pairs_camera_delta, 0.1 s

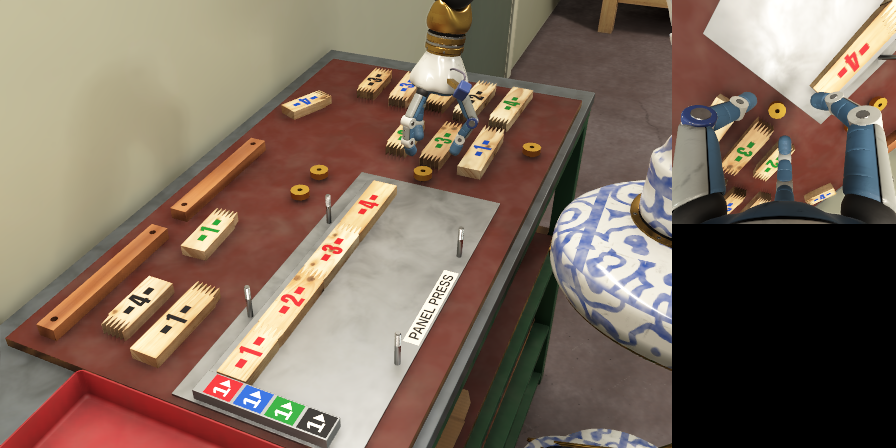R 151 -134 1255, -10 89 45, -96 -20 19, 68, tips 0 -43 147, 37 21 147, -35 22 147. Base. Camera 722, -3 -81 -58

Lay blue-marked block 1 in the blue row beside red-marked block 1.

position x=+50 y=-26 z=+40 rotation rx=+4.1 ry=+7.3 rz=-0.5 grip=-1 thumb thumb_x=+0 thumb_y=+0 thumb_z=+0 index index_x=+0 index_y=+0 index_z=+0 middle middle_x=-1 middle_y=+0 middle_z=+0
